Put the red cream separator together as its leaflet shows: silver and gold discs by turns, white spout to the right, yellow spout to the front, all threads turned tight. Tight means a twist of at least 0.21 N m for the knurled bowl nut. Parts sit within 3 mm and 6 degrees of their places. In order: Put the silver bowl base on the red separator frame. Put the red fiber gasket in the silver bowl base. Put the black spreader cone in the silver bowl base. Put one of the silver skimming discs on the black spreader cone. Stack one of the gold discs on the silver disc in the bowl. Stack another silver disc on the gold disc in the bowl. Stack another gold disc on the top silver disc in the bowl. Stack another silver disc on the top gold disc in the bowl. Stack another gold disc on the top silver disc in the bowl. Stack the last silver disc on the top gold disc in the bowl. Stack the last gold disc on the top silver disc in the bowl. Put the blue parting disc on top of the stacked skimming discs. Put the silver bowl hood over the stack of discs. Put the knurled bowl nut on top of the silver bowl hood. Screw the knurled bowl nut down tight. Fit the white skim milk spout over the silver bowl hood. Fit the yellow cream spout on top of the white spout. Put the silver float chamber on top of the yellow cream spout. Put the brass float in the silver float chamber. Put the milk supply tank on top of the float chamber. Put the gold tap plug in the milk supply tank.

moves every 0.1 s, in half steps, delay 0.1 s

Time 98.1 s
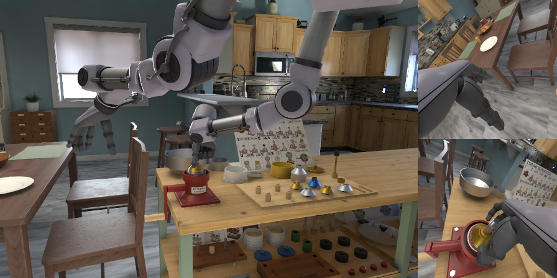C510 R486571514480598502523503597039t515510615i524583617m505544574r489540566l473537559e554508441 L416546458500600500589500454096t515512623i526395624m505394625r484394622l460398603e487487381

R500420500
R506424501t500502498i500498498
R538450501t500504500i500496500
R579486500500500496500t500501498i500499498
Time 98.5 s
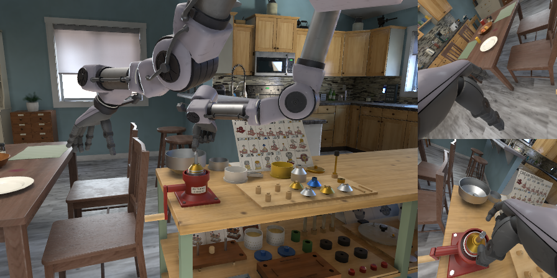C510 R487556514479598502523503597037t515511615i524582616m505544574r489540566l473537559e556508440 L416546458500600500589500454096t515512623i526395624m505394625r484394622l460398603e487487381

R615518500i500500499
R627534500499500494500
R629542500
R625544498500500496500
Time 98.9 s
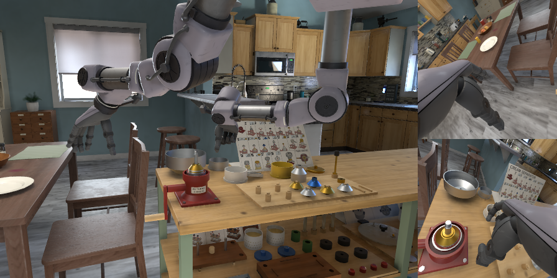C510 R510559514483598502523502597036t515512613i524581615m505544574r489540566l473537559e576510440 L416546458500600500589500454096t515512623i526395624m505394625r484394622l460398603e487487381

R627544498499500494500
R627544500499500494500
R627546500499500494500
R627546500
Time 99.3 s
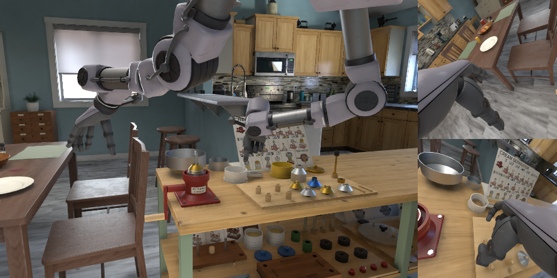C510 R536569514486599501523502597036t515512613i524581615m505544574r489540566l473537559e600505441 L416546458500600500589500454096t515512623i526395624m505394625r484394622l460398603e487487381

R629546498500500496500
R631546500499500494500
R627544498
R629546500500500496500
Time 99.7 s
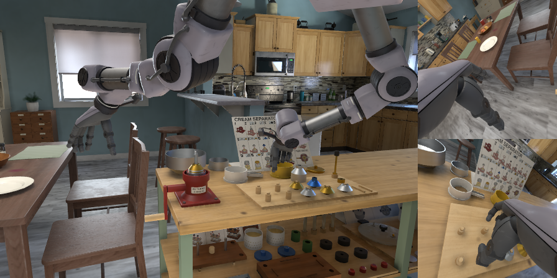C510 R562578514489599501523502597036t515512613i524581615m505544574r489540566l473537559e619495444 L416546458500600500589500454096t515512623i526395624m505394625r484394622l460398603e487487381

R627546498499500494500
R621546499
R599540500500500496500
R568532499
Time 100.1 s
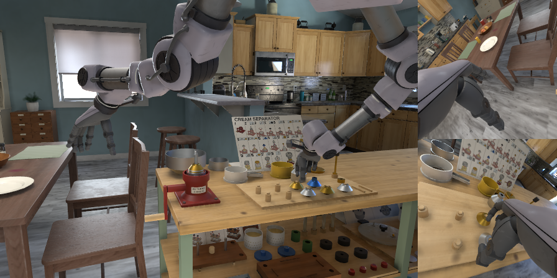C510 R588587513492600500523501597036t515512613i524581615m505544574r489540566l473537559e629486446 L416546458500600500589500454096t515512623i526395624m505394625r484394622l460398603e487487381

R532518500
hold
hold
hold
R500510500
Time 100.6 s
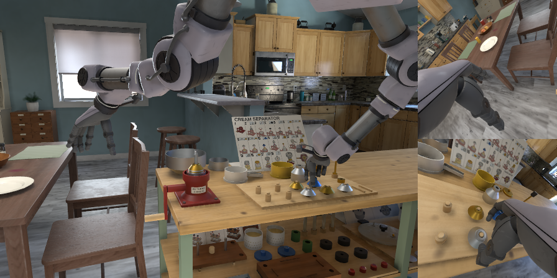C510 R594591513493600500523501597036t515512613i524581615m505544574r489540566l473537559e631485446 L416546458500600500589500454096t515512623i526395624m505394625r484394622l460398603e487487381

R500522500
R498542498
R500552498
R500542498
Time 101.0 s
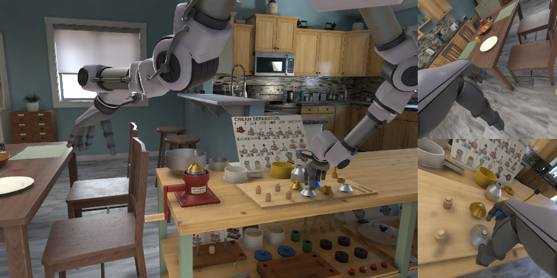C510 R594597513493600500523501597036t515512613i524581615m505544574r489540566l473537559e627488445 L416546458500600500589500454096t515512623i526395624m505394625r484394622l460398603e487487381

R500522500t500502498i500498498
R500510502t500505495i500495495
R500508502
R500508500t500504497i500496497
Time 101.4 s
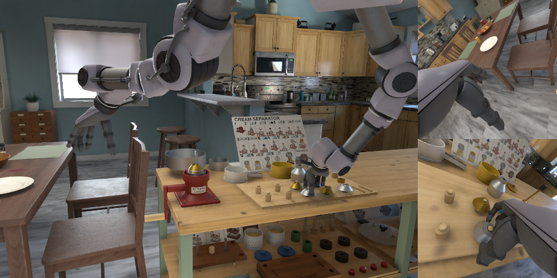C510 R594601513493600500523501597031t515515610i524578611m505544574r489540566l473537559e622492445 L416546458500600500589500454096t515512623i526395624m505394625r484394622l460398603e487487381

R500506498t500500501i500500501
R500506498t500500501i500500501m500500501r500500499l500500499
Rm500500499r500501498
R498506498
